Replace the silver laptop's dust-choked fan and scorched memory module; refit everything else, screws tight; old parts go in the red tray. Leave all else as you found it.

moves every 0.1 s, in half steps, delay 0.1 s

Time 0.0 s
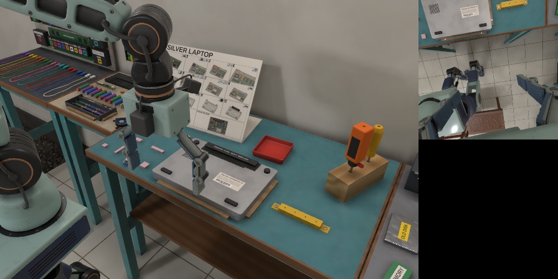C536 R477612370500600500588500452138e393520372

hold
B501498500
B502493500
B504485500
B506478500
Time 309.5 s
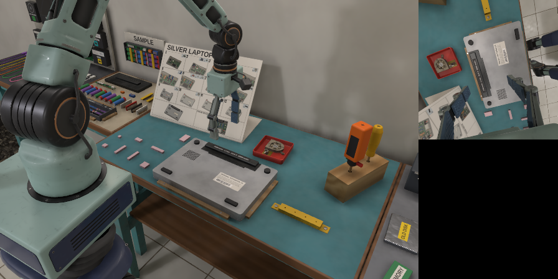C536 R509641464500600500442500418101e455512429

hold
hold
hold
hold
hold
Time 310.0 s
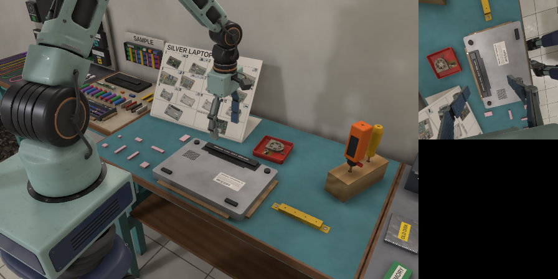C536 R509641464500600500442500418101e455512429

done
